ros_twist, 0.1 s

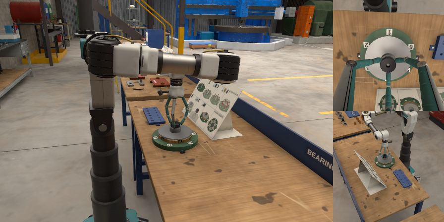R 364 85 915, 0 0 -100, 51 86 0, 47, tips 0 -31 199, 24 15 200, -27 15 200. Base. Camera -19 -991 1434, 28 89 -37, 96 -29 1

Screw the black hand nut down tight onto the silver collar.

twist: {linear: {x: 0.000, y: 0.000, z: 0.000}, angular: {x: 0.00, y: 0.00, z: 0.00}}
gripper: {position: 0.030}
thumb: {thumb_x: 0.000, thumb_y: 0.050, thumb_z: -0.009}
index: {index_x: -0.064, index_y: -0.039, index_z: -0.020}
middle: {middle_x: 0.068, middle_y: -0.045, middle_z: -0.021}
cmd_vel: {linear: {x: 0.000, y: 0.000}, angular: {z: 0.00}}
